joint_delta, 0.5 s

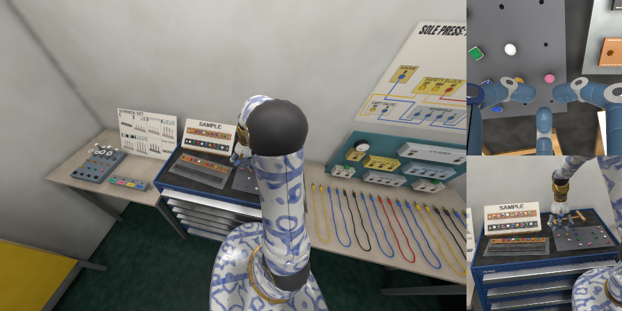R joints -21 20 -24 111 11 51 -38, 476 7 1021, 1 1 -100, 87 49 1, 21, tips 0 -19 132, 16 9 132, -16 9 132. Torso joints 581. Base. Camera 18 137 1604, 66 -11 -74, -17 -99 0

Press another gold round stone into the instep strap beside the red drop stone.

R538501495536504467450499t500500500i500500500m500500500 B500500500
